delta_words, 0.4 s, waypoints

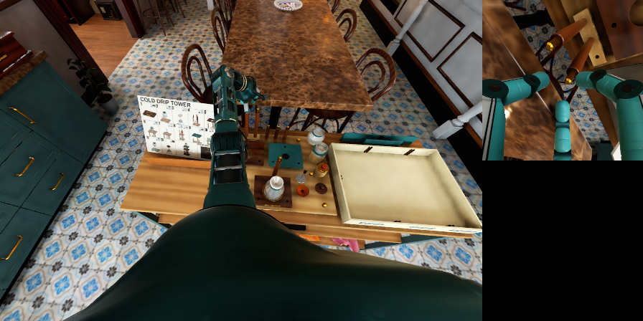R 31 562 647, 13 94 32, -87 26 -42, 36, tips 0 -26 152, 23 13 152, -23 13 152. Base. Head -11 59. Camera 824, 0 85 52, 100 0 0

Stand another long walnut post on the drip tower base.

R down 58 away 1 tipaway 0 close 1t500500500i500500500m500500500 B500500500
